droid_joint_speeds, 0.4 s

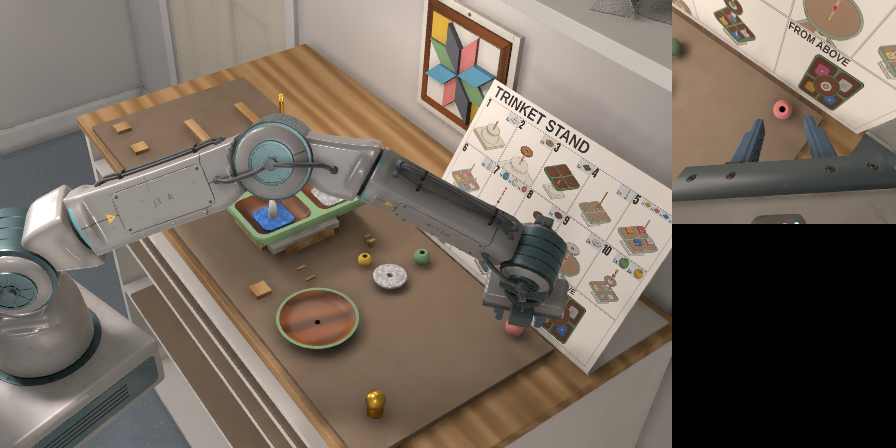R joints 40 63 -29 56 55 69 80, 557 -504 78, 39 17 -90, 41 -91 0, 47. Torso joints 564. Base. Camera -283 -845 995, 58 49 -65, 64 -77 0

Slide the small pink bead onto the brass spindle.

[-0.01, 0.03, 0.01, 0.00, 0.00, -0.04, -0.01, 0.57, 0.000, 0.000, 0.000, 0.000]
